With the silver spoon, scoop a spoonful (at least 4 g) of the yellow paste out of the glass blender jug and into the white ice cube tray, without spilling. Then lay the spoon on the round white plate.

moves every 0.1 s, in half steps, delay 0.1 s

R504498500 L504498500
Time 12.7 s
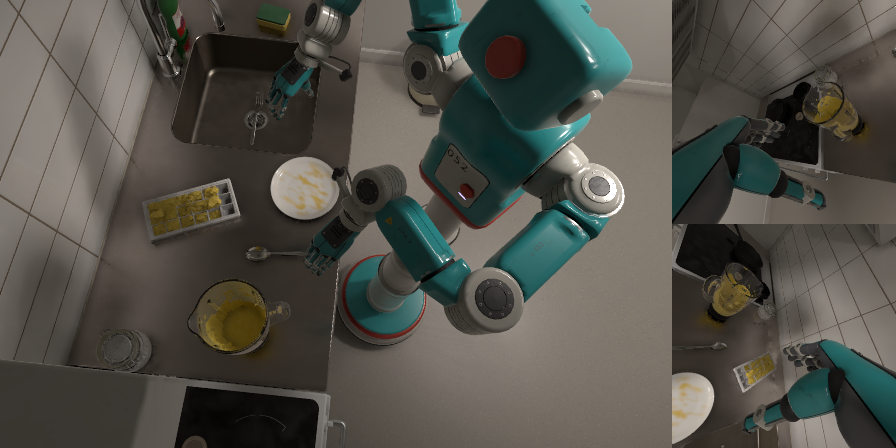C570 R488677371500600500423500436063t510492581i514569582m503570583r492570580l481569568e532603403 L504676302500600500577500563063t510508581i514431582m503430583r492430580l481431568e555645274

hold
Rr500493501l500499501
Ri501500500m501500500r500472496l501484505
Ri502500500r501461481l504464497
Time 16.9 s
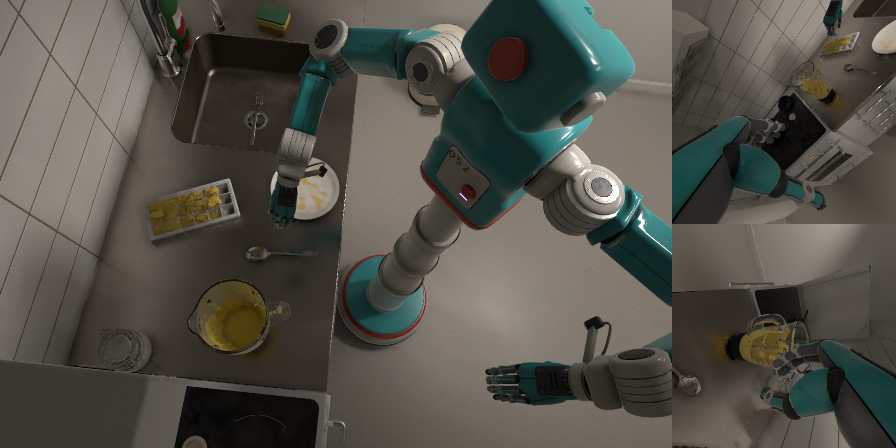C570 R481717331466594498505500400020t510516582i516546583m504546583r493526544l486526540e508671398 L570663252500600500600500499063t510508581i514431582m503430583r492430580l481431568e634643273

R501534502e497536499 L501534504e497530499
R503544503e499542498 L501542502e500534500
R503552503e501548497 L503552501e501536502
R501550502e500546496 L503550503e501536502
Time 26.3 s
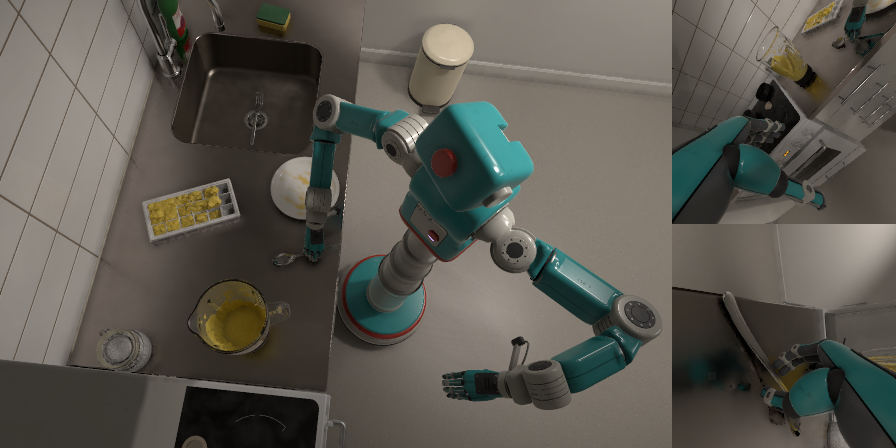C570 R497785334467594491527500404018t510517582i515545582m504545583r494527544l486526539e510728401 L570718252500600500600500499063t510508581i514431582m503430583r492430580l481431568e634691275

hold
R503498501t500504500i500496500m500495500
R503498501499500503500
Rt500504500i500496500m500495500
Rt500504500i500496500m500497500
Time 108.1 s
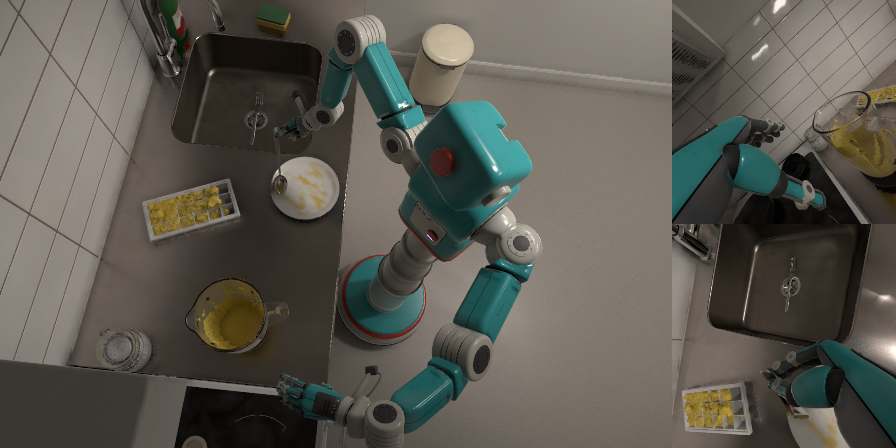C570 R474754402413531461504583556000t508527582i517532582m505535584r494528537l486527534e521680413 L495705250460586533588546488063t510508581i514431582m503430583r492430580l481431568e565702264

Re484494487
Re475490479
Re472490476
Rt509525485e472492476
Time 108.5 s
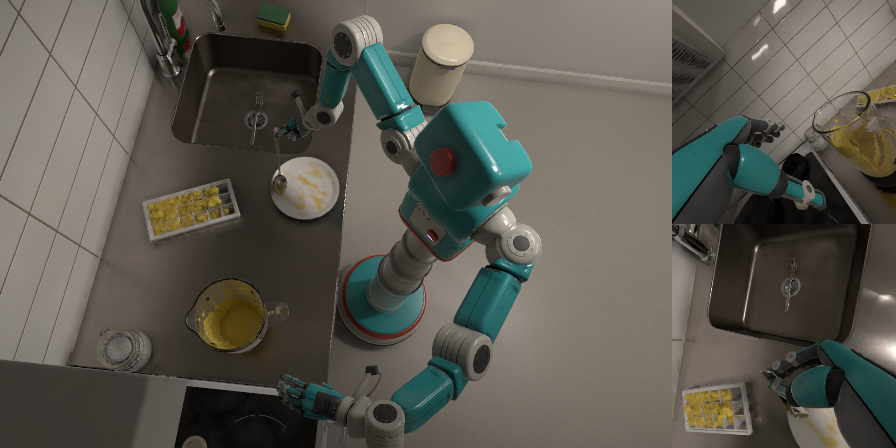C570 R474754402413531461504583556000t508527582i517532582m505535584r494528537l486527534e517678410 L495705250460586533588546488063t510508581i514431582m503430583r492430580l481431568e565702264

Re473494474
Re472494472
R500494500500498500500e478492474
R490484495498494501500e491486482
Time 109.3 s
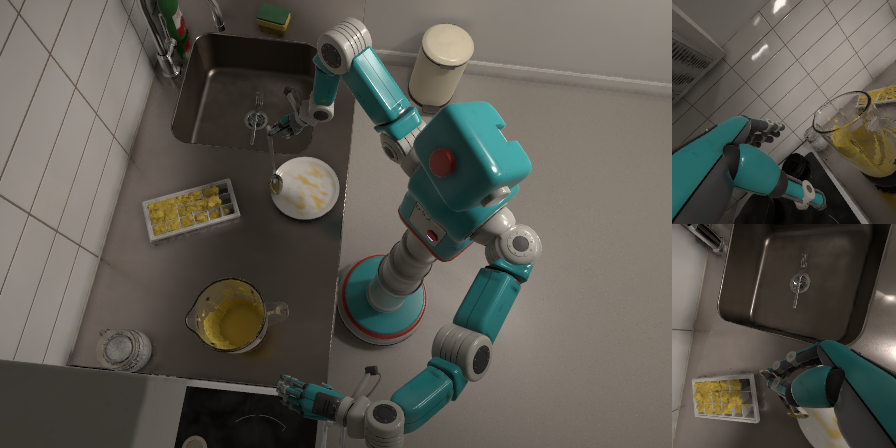C570 R469749400417530453499584555000t509527582i517532582m505535584r494528537l486527534e513673403 L495705250460586533588546488063t510508581i514431582m503430583r492430580l481431568e565702264

R449448466494472500500
R452456458496470500500
R457464448497470499500
R459472443499470498500
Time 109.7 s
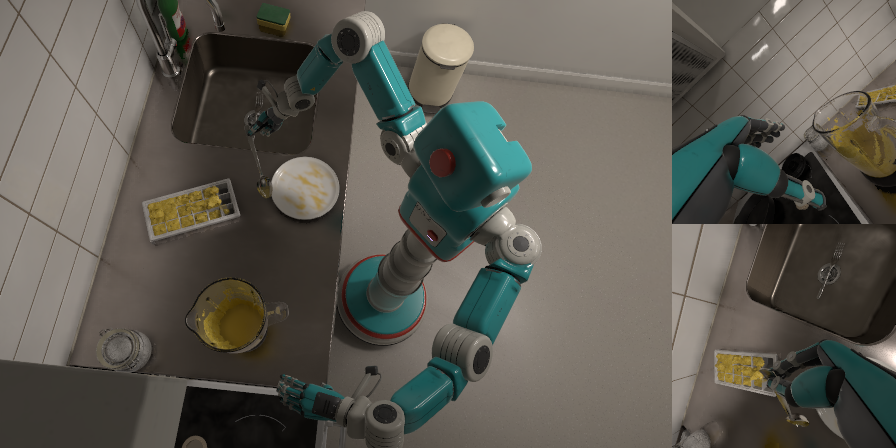C570 R457737390430528434488586550000t510527582i516532582m505535583r494528537l486527534e520674410 L495705250460586533588546488063t510508581i514431582m503430583r492430580l481431568e565702264

R462476437499470498500
R463478435499470498500
R465476434499470498500
R464472432497470499500
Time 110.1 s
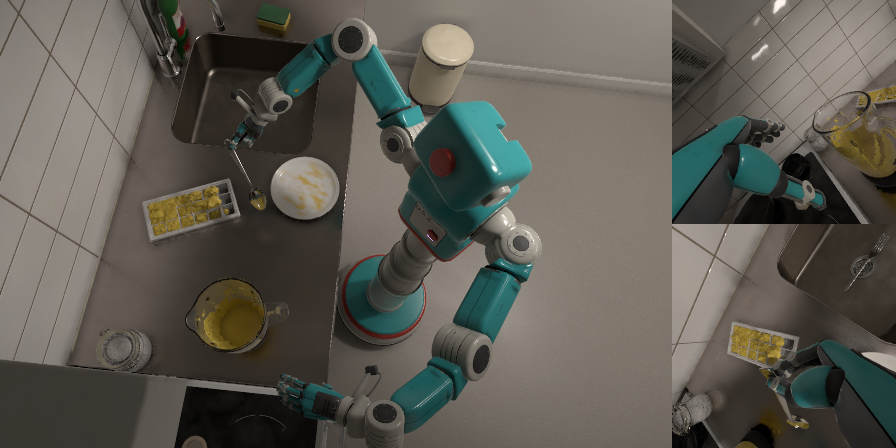C570 R448733377447529420479586546000t510527582i516532582m505535583r494528537l486527534e516685412 L495705250460586533588546488063t510508581i514431582m503430583r492430580l481431568e565702264

R468466431497472499500
R476456434500478500500
R484444440503488501500
R492432450503496503500e457586458
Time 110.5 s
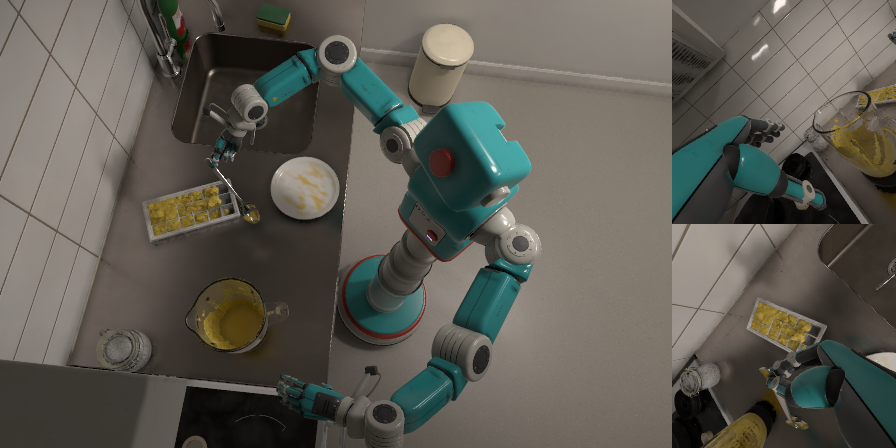C570 R441725362463529412471586541000t510527582i516532582m505534583r494528537l486527534e507699408 L495705250460586533588546488063t510508581i514431582m503430583r492430580l481431568e565702264

R499426456i496489494e456562444
R502422452503502503500
R501424451503502503500
R501422451504502505500
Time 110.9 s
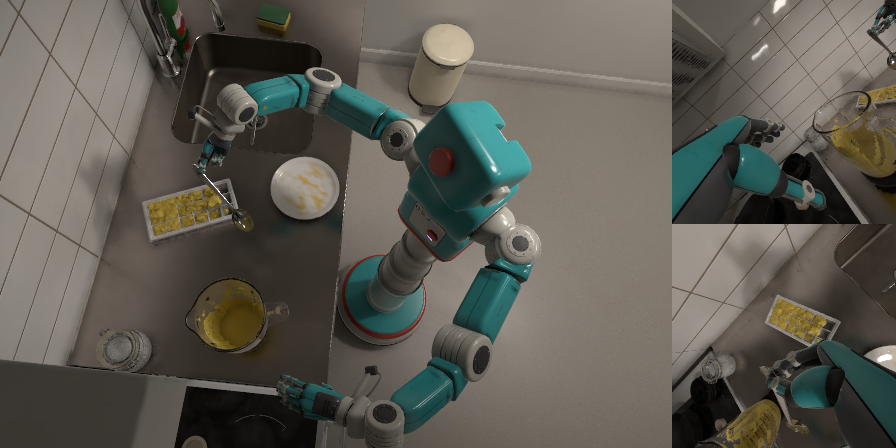C570 R439709351462531413470585543000t511527582i516533583m505534583r494528537l486527534e498707395 L495705250460586533588546488063t510508581i514431582m503430583r492430580l481431568e565702264

R501422451
R503426450503502503500
R504434443503502503500
R507448431501500504500
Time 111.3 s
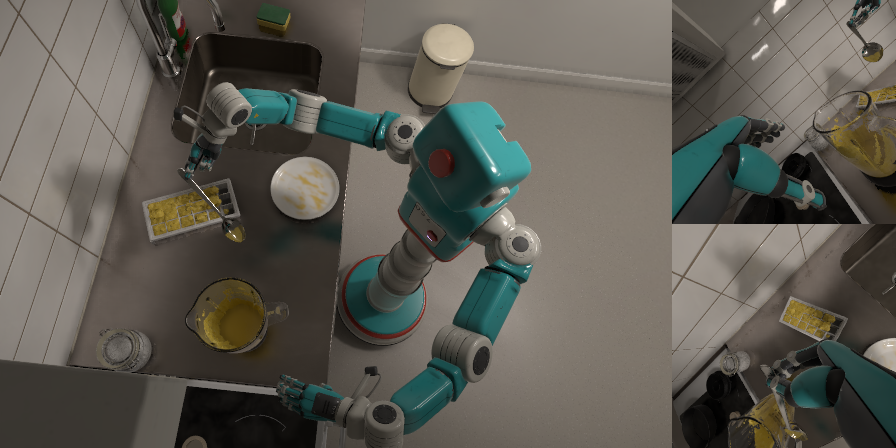C570 R438694340460533414469583546000t511527582i516533583m505534583r494528537l486527534e492700380 L495705250460586533588546488063t510508581i514431582m503430583r492430580l481431568e565702264

R509464422501500504500
R512482417501500504500
R513496414t506526484
R515502413501498502500
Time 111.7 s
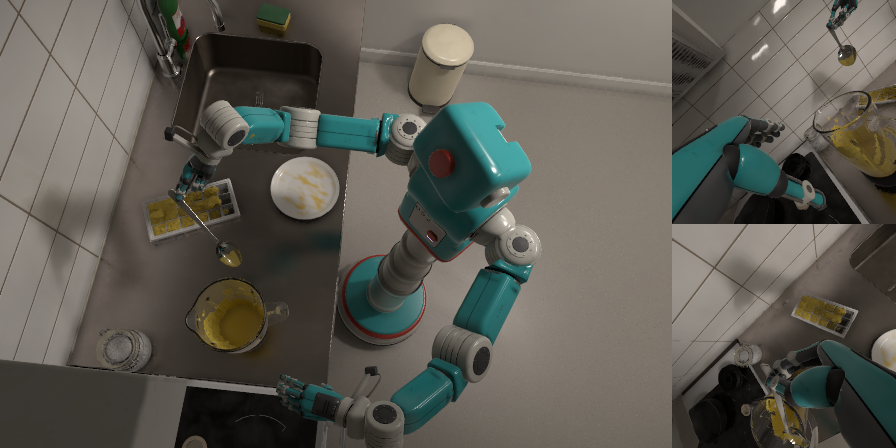C570 R439688326459533415467582547000t511527582i516533583m505534583r494528537l486527534e491696370 L495705250460586533588546488063t510508581i514431582m503430583r492430580l481431568e565702264

R514502416
R515502424501498502500
R512502436
R510500452501500502500
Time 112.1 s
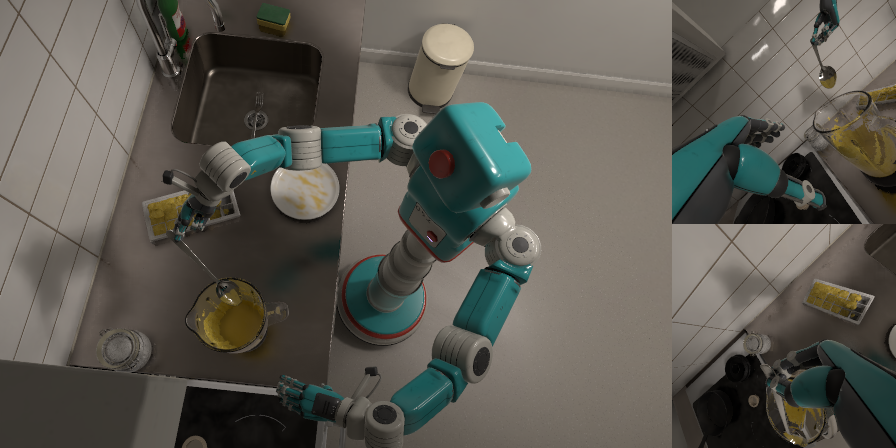C570 R441688305460533415466581548000t511527582i516533583m505534583r494528537l486527534e494691355 L495705250460586533588546488063t510508581i514431582m503430583r492430580l481431568e566702264

R510500469
R508500488
hold
hold
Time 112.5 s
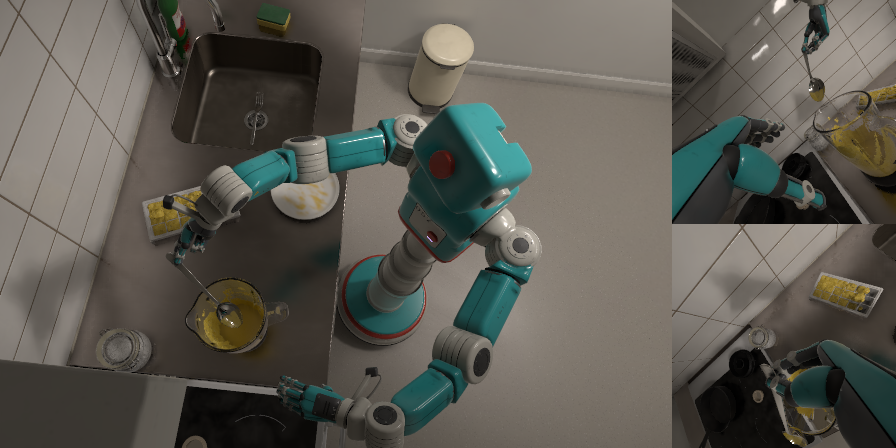C570 R441688299460534415465580548000t511527582i516533583m505534583r494528537l486527534e495689351 L495705250460586533588546488063t510508581i514431582m503430583r492430580l481431568e566702263

hold
hold
R507502506
hold
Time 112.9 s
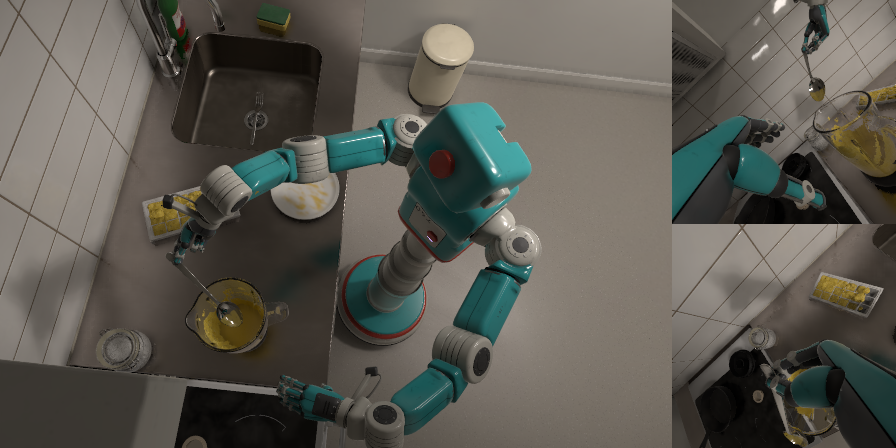C570 R441688299460534415465580548000t511527582i516533583m505534583r494528537l486527534e495690351 L495705250460586533588546488063t510508581i514431582m503430583r492430580l481431568e566702264

R507502506t505525485m498484489
hold
hold
R507502502501498502500
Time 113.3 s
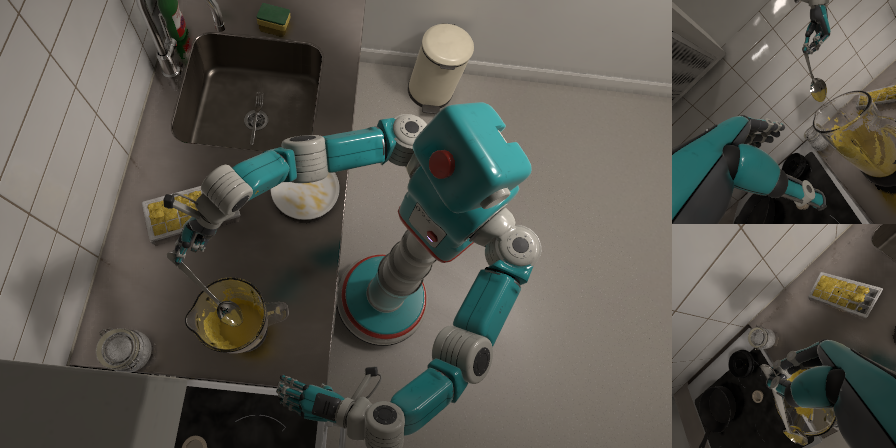C570 R441689300460534415465580548000t510527582i516533583m504534583r494528537l486527534e495690351 L495705250460586533588546488063t510508581i514431582m503430583r492430580l481431568e566702264

R508516497505496509500
R511530494510494515500
R514538491513492517500
R514540491513490519500
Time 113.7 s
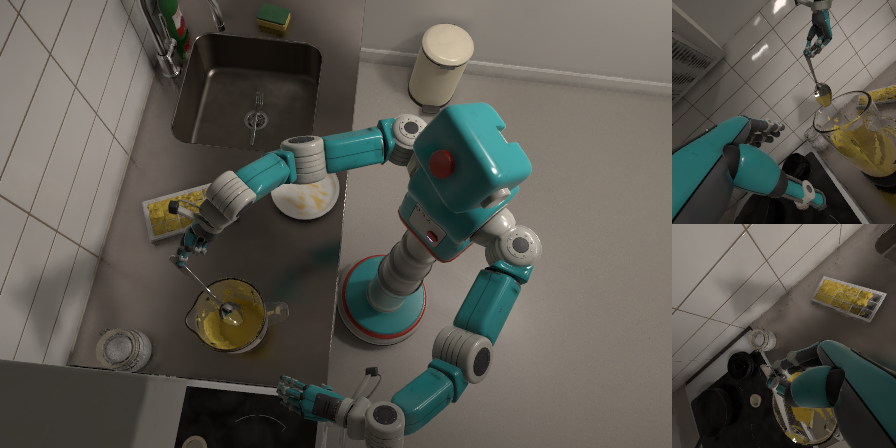C570 R442693298460535415458575551000t510527582i516533583m504534583r494528537l486527534e494695353 L495705250460586533588546488063t510508581i514431582m503430583r492430580l481431568e566702264

R517544487514486520500
R519548482515484522500
R522550479515482524500
R522550479515482524500
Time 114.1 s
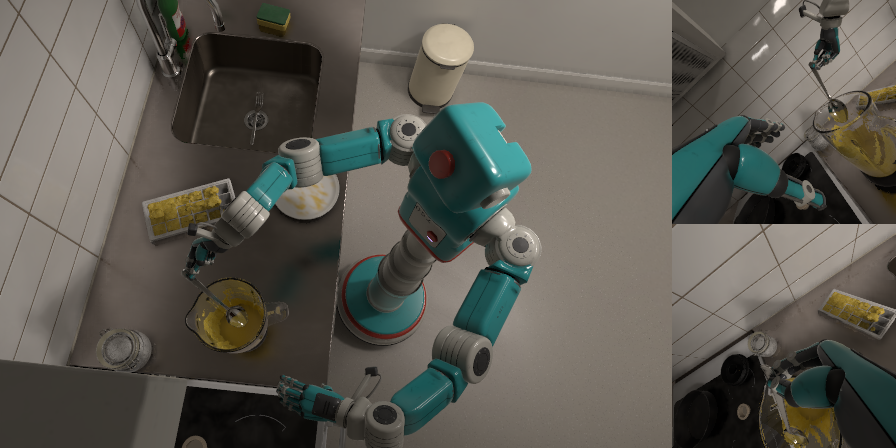C570 R445703294463538415441561553000t510527582i516533583m504534583r494528537l486527534e493703356 L495705250460586533588546488063t510508581i514431582m503430583r492430580l481431568e566702264

R521554482515482522500
R519556482515482522500
R511556479517484517500
R504554475519486510500
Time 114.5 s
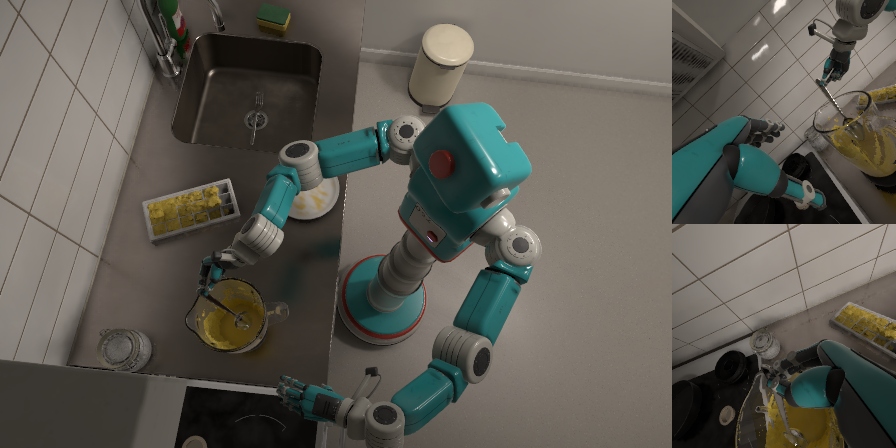C570 R449715290468542415426544550000t510527582i516533583m504534583r494528537l486527534e493710356 L495705250460586533588546488063t510508581i514431582m503430583r492430580l481431568e566702264

R498552473522486507500
R497550474522486507500
R501544480517488511500
R507536489511490513500
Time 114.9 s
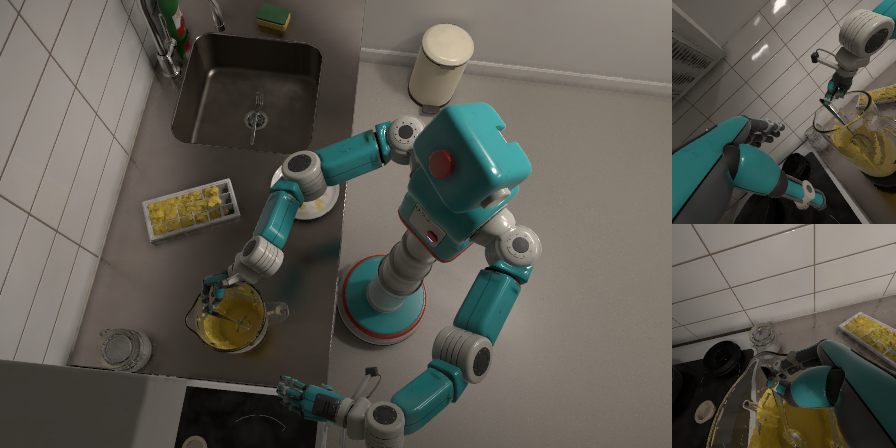C570 R448727283473553420418532548000t510527582i516533583m504534583r494528537l486527534e495712350 L495705250460586533588546488063t510508581i514431582m503430583r492430580l481431568e566702264

R508532493509490512500
R507530495508492510500e505502485
R505522496504496500500e505494483
R504512499501500491500e506492483
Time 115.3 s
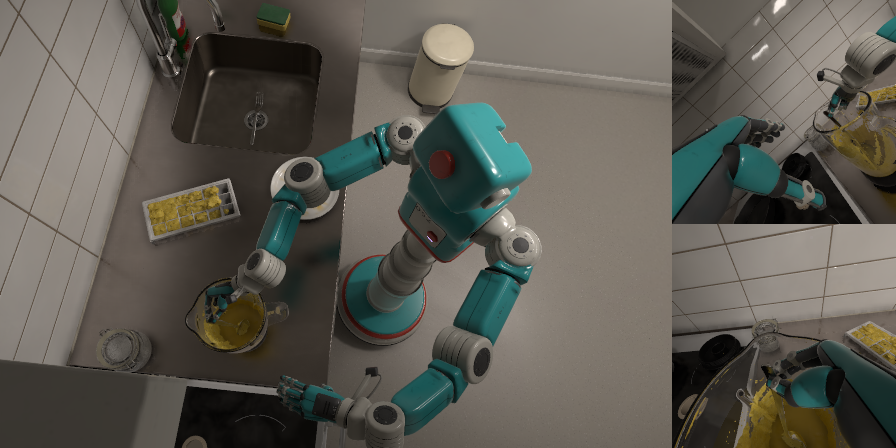C570 R449734281474557422413522545000t510527582i516533583m504533583r494528537l486527534e496713349 L495705250460586533588546488063t510508581i514431582m503430583r492430580l481431568e566702263

R504508500498500488500e505494483
R504510500498500488500
R505512496500502489500
R505512492505502490500
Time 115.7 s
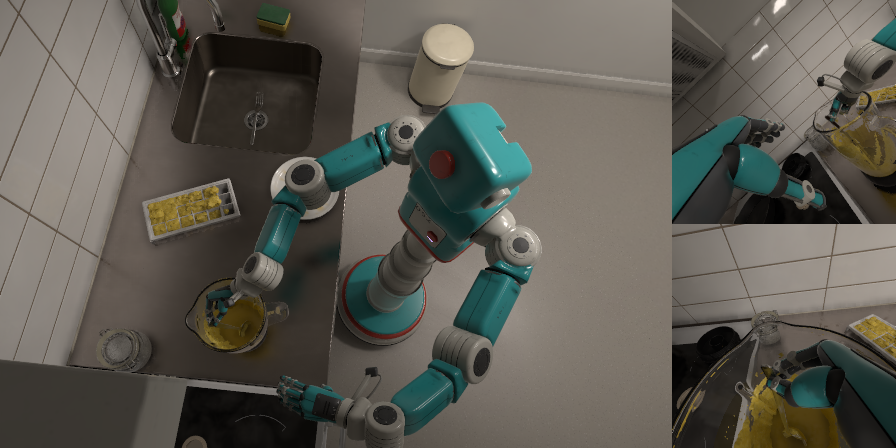C570 R448737280479558421416529545000t510527582i516533583m504534583r494528537l486527534e497712346 L495705250460586533588546488063t510508581i514431582m503430583r492430580l481431568e566702263

R505512492507500489500
R506510493505500492500
R506504498
hold
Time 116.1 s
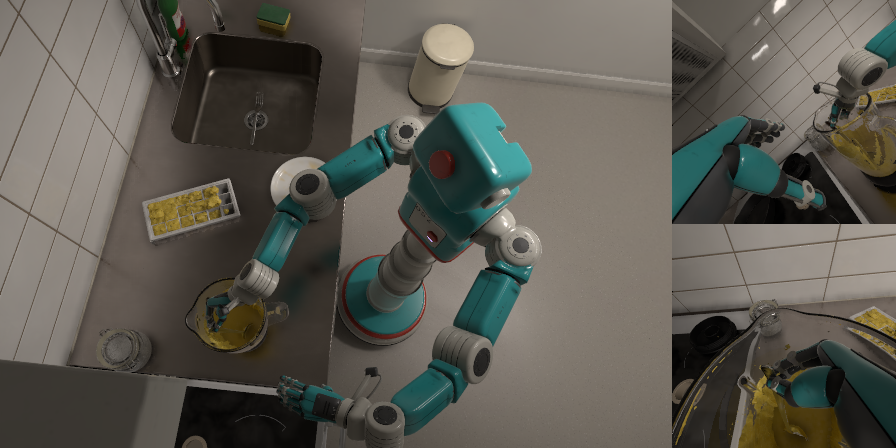C570 R449740277482562424418533546000t510527582i516533583m504534583r494528537l486527534e500711341 L495705250460586533588546488063t510508581i514431582m503430583r492430580l481431568e566702263

R507498506499500498500
hold
hold
hold
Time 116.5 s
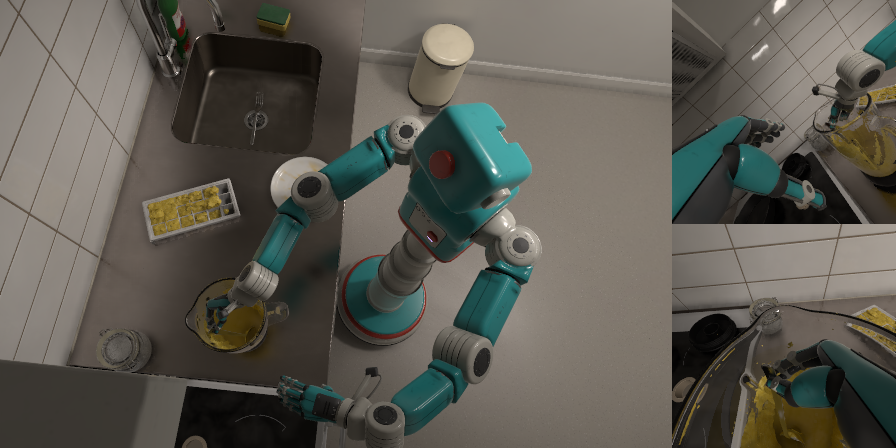C570 R449740277483563424418534546000t510527582i516533583m504533583r494528537l486527534e500711341 L495705250460586533588546488063t510508581i514431582m503430583r492430580l481431568e566702263

hold
R505496509
hold
R505496509
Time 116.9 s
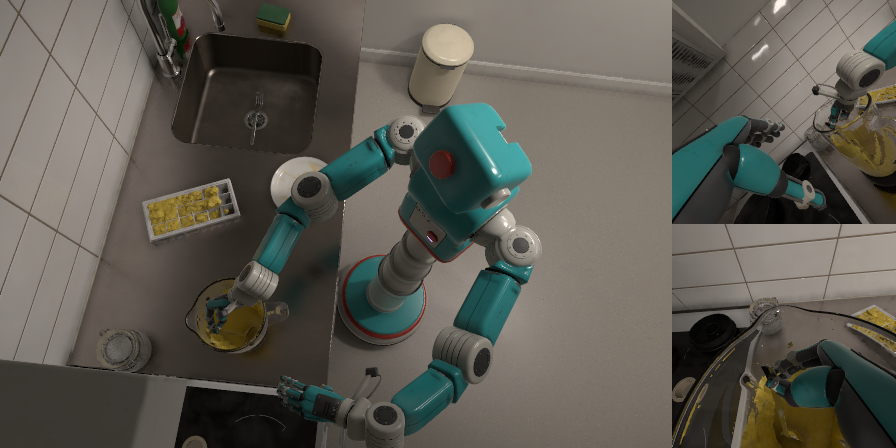C570 R449740277483563424418534546000t510527582i516533583m504533583r494528537l486527534e500711341 L495705250460586533588546488063t510508581i514431582m503430583r492430580l481431568e566702263

hold
hold
Rt504526485i496489495
hold
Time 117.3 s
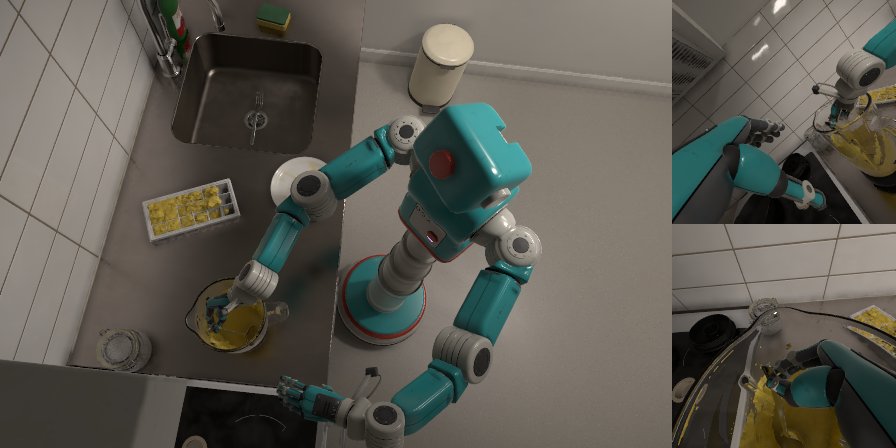C570 R449739277483563424418534546000t510527582i516533583m504533583r494528537l486527534e499711341 L495705250460586533588546488063t510508581i514431582m503430583r492430580l481431568e566702263

hold
Ri495488494
hold
hold
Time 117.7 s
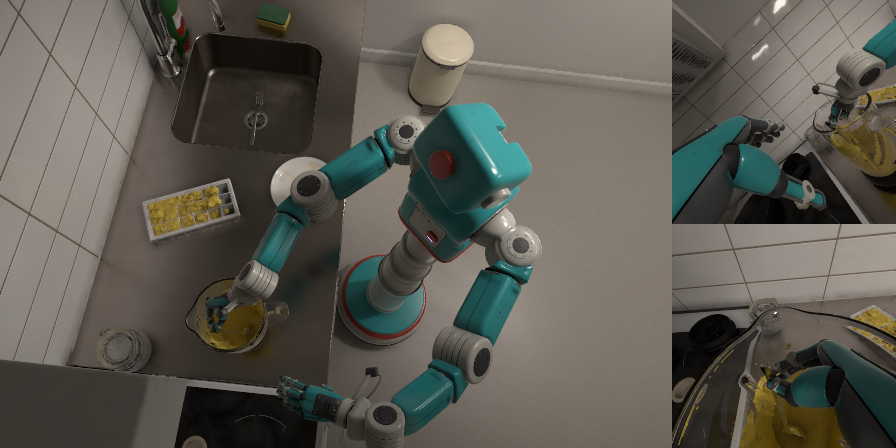C570 R449739277483563424418534546000t509527582i517533583m504533583r494528537l486527534e499711341 L495705250460586533588546488063t510508581i514431582m503430583r492430580l481431568e566702263

R505494509498500501500
R505474519492500501500
R504452533485498499500
R494434534483498489500
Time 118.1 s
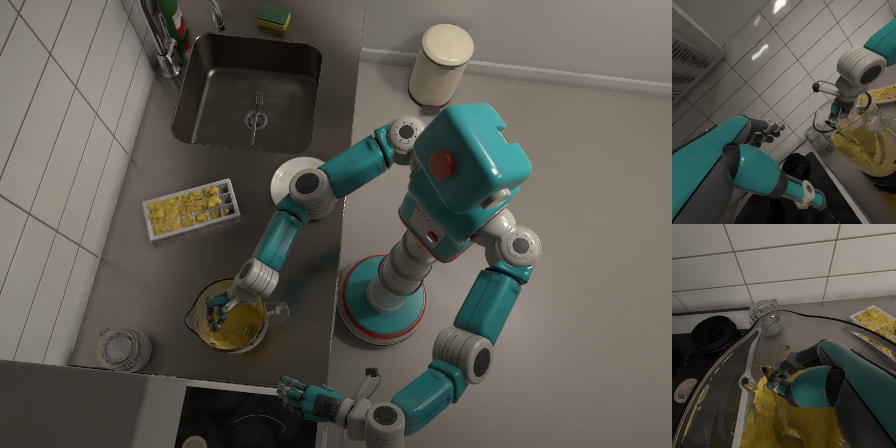C570 R449736279483559421418535545000t509527582i516533583m504533583r494528537l486527534e496710347 L495705250460586533588546488063t510508581i514431582m503430583r492430580l481431568e566702263

R483424528483502478500
R478426527481506473500
R476432534476508470500t506526484i496489494
R474438539476512470500
